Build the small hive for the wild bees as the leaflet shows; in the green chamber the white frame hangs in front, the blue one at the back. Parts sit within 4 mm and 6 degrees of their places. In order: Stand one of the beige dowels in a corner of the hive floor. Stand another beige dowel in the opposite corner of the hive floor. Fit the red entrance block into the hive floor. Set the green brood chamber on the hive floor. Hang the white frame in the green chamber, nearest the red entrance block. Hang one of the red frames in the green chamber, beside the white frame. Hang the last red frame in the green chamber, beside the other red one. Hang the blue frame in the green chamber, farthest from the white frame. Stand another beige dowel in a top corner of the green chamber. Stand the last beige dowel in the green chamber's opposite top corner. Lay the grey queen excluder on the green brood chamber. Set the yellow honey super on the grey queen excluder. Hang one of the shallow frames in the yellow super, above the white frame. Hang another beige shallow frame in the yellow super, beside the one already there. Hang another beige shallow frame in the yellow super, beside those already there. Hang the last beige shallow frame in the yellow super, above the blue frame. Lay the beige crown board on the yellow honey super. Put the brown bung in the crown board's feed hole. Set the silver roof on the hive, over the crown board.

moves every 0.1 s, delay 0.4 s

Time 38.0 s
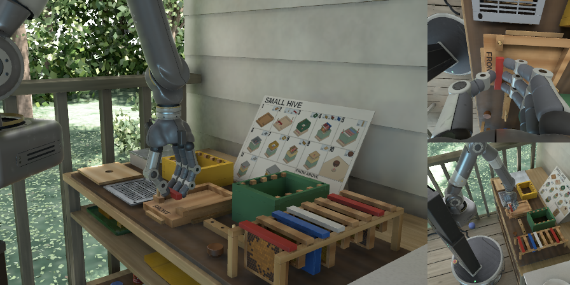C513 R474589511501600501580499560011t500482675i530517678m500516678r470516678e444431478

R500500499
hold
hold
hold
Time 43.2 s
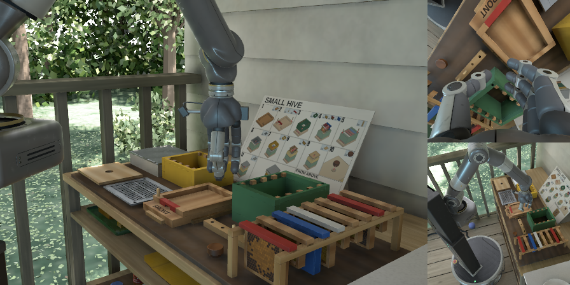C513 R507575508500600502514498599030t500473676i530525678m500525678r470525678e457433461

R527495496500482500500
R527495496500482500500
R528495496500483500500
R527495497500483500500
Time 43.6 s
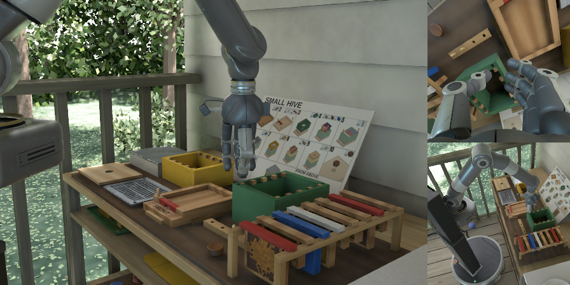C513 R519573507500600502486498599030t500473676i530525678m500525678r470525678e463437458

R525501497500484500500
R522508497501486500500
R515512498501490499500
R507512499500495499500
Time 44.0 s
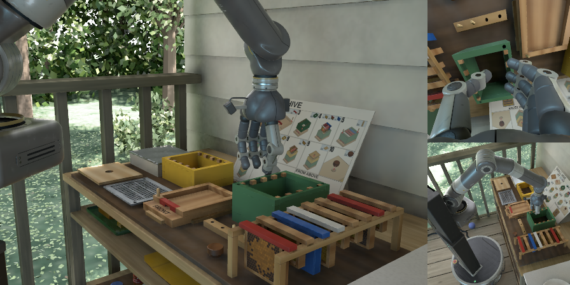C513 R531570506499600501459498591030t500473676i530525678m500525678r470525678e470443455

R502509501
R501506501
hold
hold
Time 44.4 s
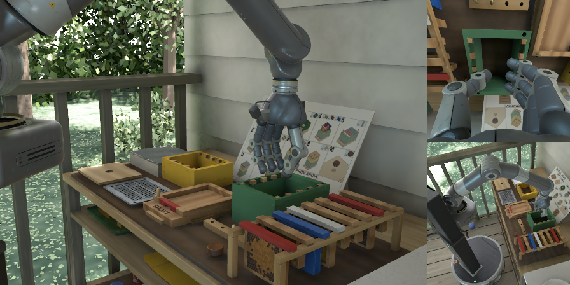C513 R541573504498600502441497581030t500473676i530525678m500525678r470525678e476449454

R499500500
hold
hold
Rt500498500i500502500m500501500r500502500
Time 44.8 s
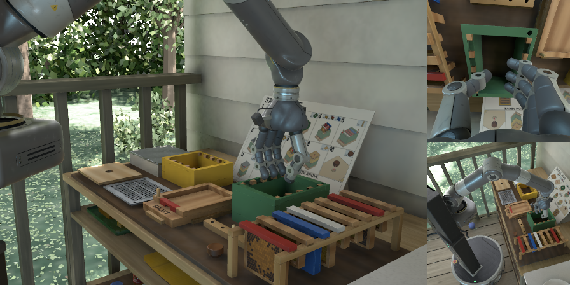C513 R542576505499600501440498580030t500473676i530525678m500525678r470525678e477451454

Rt500490500i500510500m500510500r500510500
Rt500482500i500518500m500518500r500518500
Rt500476500i500522501m500524500r500521500
Rt500473500i500525500m500525500r500525500
Rt500473500i500527500m500527500r500528500
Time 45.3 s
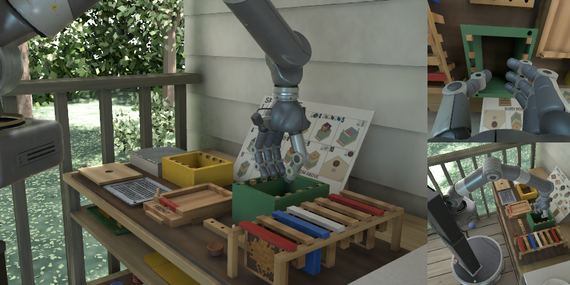C513 R541576505499600502440498580030t500472676i530526678m500526678r470526678e477451454

Rt500471499i500528499m500527499r500528499
Rt500471500i500523500m500522500r500523500
Rt500476500i500524499m500523499r500523499
Rt500484499
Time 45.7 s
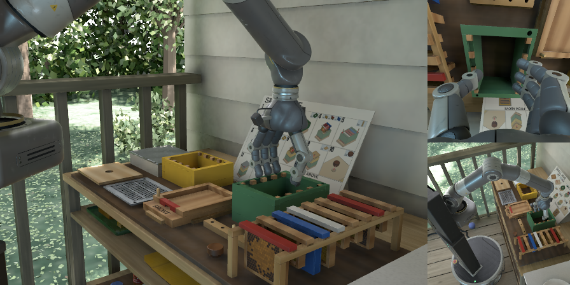C513 R541576505499600502440498580077t500449676i530549679m500550679r470549679e477451454

Rt500493499
Rt500496499m500502500
hold
R500502500
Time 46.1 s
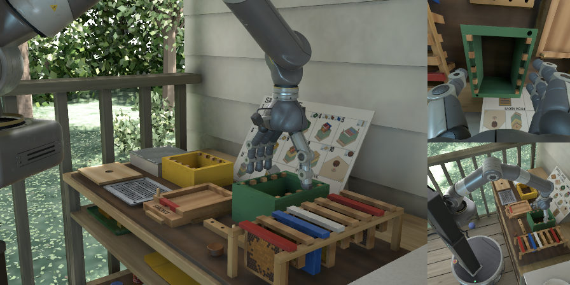C513 R541576505499600502440498580143t500415677i530583679m500582679r470583679e477451454

R500506500
R500512500
R500516500500499500500
R500514500
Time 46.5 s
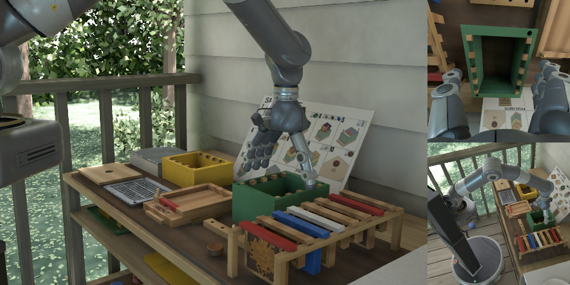C513 R541576505499600502440498580153t500408676i530591678m500591678r470590678e477451454

R500510499
R499506499
R499503500
R500501500
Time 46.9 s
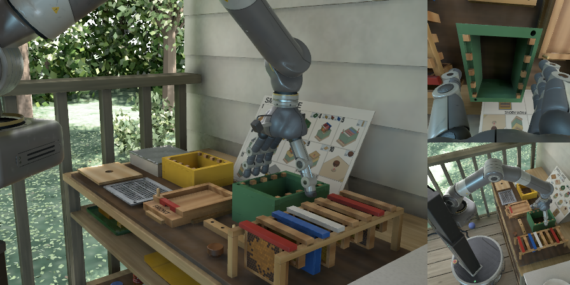C513 R541581505499600501439498580153t500407676i530591678m500591678r470590678e479454455

hold
hold
R500500500
hold
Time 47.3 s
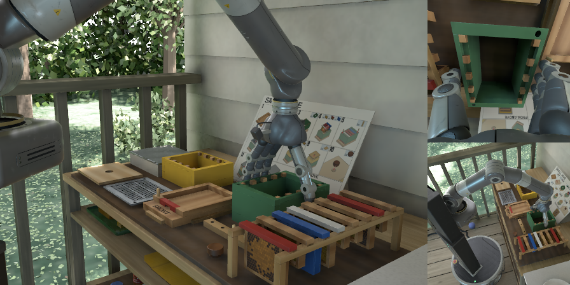C513 R541584505499600501439498579153t500407676i530591678m500591678r470590678e480455455

hold
Rt500507500i500493500m500494500r500494500
Rt500513500i500487500m500488500r500487500
Rt500512500i500488500m500488500r500488500
Rt500505500i500488500m500489500r500489500
Rt500504502i500498501m500499501r500499501
Rt500514505i500495502m500497502r500496502
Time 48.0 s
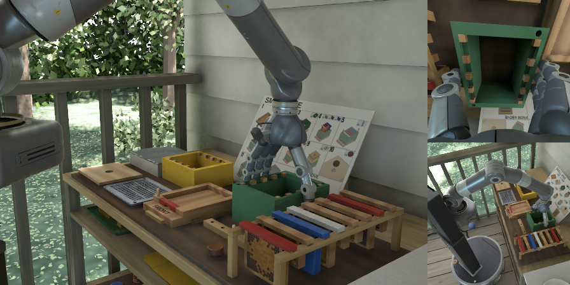C513 R541584504499600501439498579152t500411676i530586678m500586678r470586678e480455455

Rt500525507i500492503m500493503r500492503
Rt500525506i500489503m500490503r500489503
R499498501t500525504i500486502m500487502r500486502
R498493502e499498495
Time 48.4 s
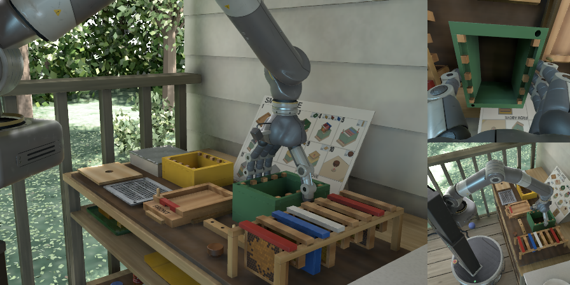C513 R541584505499600501439498579144t500413675i530580678m500580678r470580678e480455455

R498484502
R495471502i500486503
R488463505
R476465509
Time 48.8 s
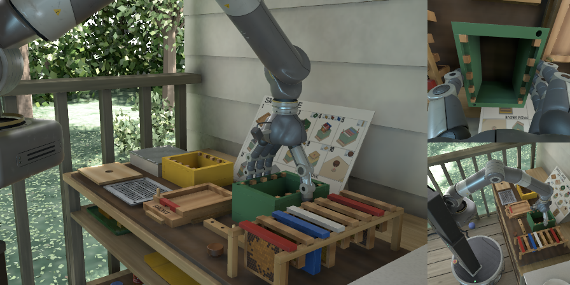C513 R541584505499600501439498579141t500416677i530580678m500580679r470580678e480455455

R465473514
R456484519
R452491521
R450494521
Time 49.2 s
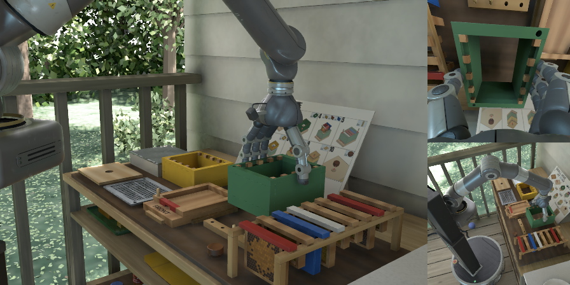C513 R537571506499600502439498579141t500416676i530580678m500580678r470580678e475449453

R451495520
R451495520
R454496519
R462499516
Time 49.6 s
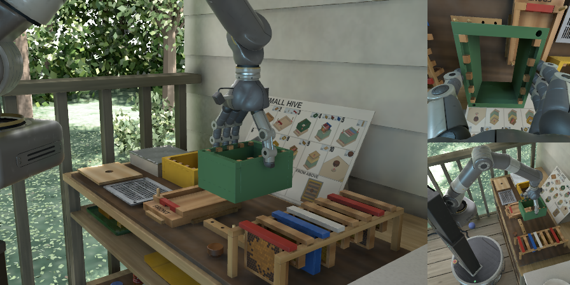C513 R518565514499600502439498580141t500416676i530580678m500580678r470580678e464438455

R472504512
R484508507
R492510503
R497507501
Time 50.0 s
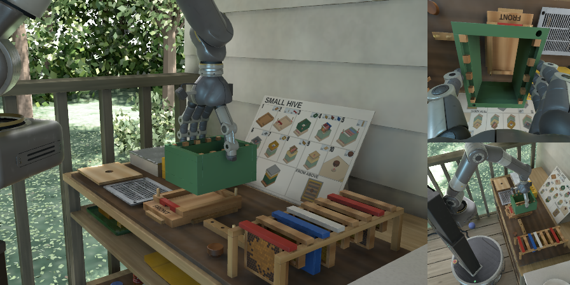C513 R496564522499600501439498580141t500416676i530580678m500580678r470580678e454431459

R500503500
hold
R500499500
hold
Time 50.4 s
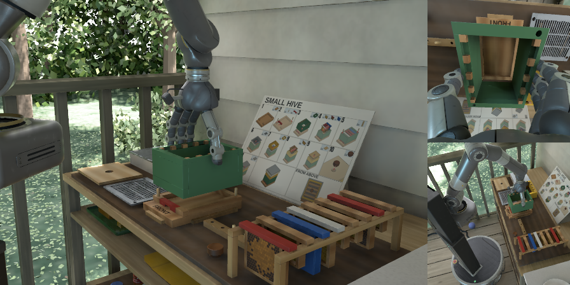C513 R490568525499600501439498579141t500416676i530580678m500580678r470580678e453431462

hold
R500499499
hold
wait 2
R500501500
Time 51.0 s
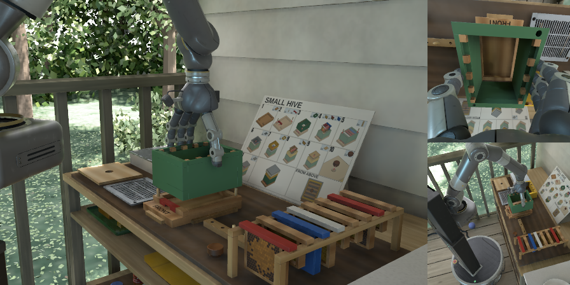C513 R490569525499600501439498579141t500416676i530580678m500580678r470580678e453431463

R500503499
R500504499
R500504500
R499506500
R500508500
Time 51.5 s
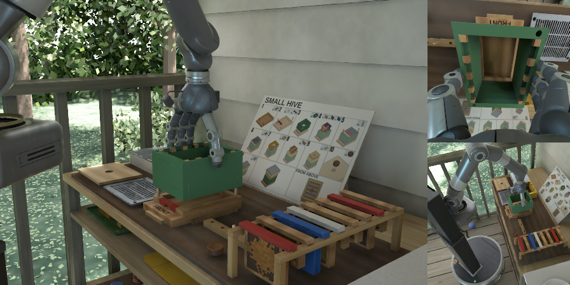C513 R490569525499600502439498579141t500416676i530580678m500580678r470580678e454432463

R500509500
R500508500
R499505500
hold
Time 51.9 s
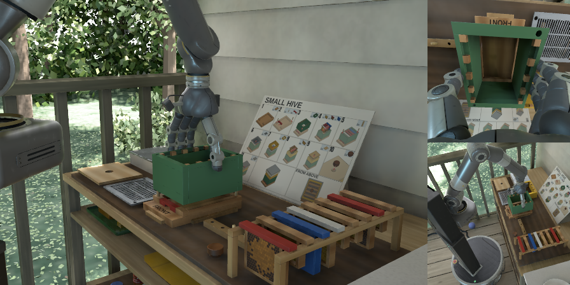C513 R490572525499600501439498580141t500416676i530580678m500580678r470580678e455433464

hold
hold
Rt500518504i500489502m500490502r500489502
Rt500506502i500496501m500497501r500496501
